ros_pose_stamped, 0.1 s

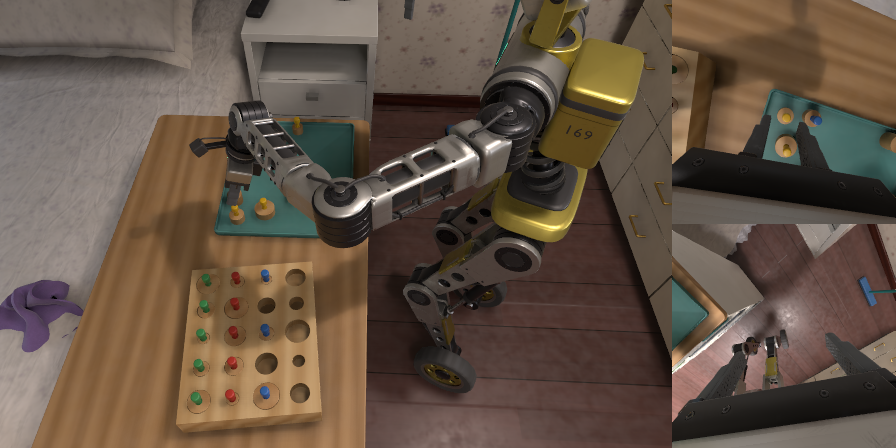R 379 -270 250, 0 0 -100, 0 -100 0, 110. L 527 370 112, 26 16 -95, 51 -86 0, 36. Base. Camera 13 878 923, 28 -53 -80, -89 -46 -1
right_pose: {position: {x: 0.3794, y: -0.2697, z: 0.2497}, orientation: {x: 1.000, y: -0.001, z: 0.001, w: 0.000}}
right_gripper: {position: 0.1100}
left_pose: {position: {x: 0.5273, y: 0.3703, z: 0.1117}, orientation: {x: -0.953, y: -0.259, z: -0.149, w: 0.043}}
left_gripper: {position: 0.0364}
base: {forward: 0.0000, left: 0.0000, turn_left: 0.000}

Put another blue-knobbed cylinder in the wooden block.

right_pose: {position: {x: 0.3794, y: -0.2698, z: 0.2496}, orientation: {x: 1.000, y: -0.001, z: 0.000, w: 0.000}}
left_pose: {position: {x: 0.5598, y: 0.3366, z: 0.1016}, orientation: {x: -0.964, y: -0.213, z: -0.153, w: 0.035}}
base: {forward: 0.0000, left: 0.0001, turn_left: 0.000}
